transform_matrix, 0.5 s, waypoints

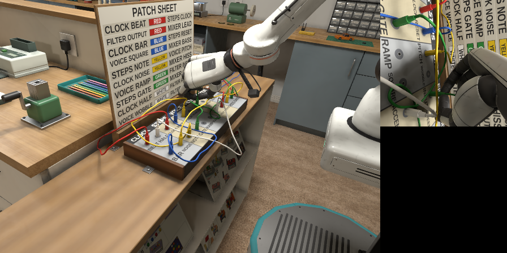R 599 125 63, 35 -49 -80, 82 57 1, 0, tips 23 56 153, 27 75 156, 9 63 90, -14 60 80, -31 59 73. Base. Camera 245 830 421, 40 -76 -51, -87 -50 6
matrix: -0.447 0.822 0.354 0.599 0.660 0.570 -0.490 0.125 -0.604 0.014 -0.797 0.063; gripper: 0.000; thumb: 0.023 0.056 0.153; index: 0.027 0.075 0.156; middle: 0.009 0.063 0.090; ring: -0.014 0.060 0.080; little: -0.031 0.059 0.073
base: 0.000 0.000 0.000

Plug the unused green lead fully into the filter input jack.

matrix: -0.451 0.821 0.350 0.597 0.656 0.571 -0.494 0.124 -0.605 0.007 -0.796 0.055; thumb: 0.027 0.071 0.145; index: 0.030 0.059 0.147; middle: 0.009 0.065 0.089; ring: -0.015 0.061 0.080; little: -0.030 0.059 0.072
